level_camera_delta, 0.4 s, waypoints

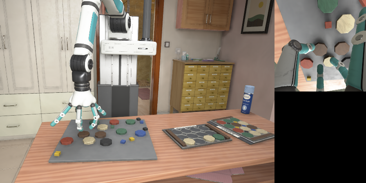R -211 353 771, 0 100 0, 57 0 -82, 54, tips 0 -35 146, 113 -36 129, 21 28 146, -21 28 146, -111 -36 131. Base. Camera 412, 1 26 97, 100 -4 0

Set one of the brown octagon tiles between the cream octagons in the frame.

R500535501500500500501t500501500i500500500m500500500r500500500l498499498 B500500500
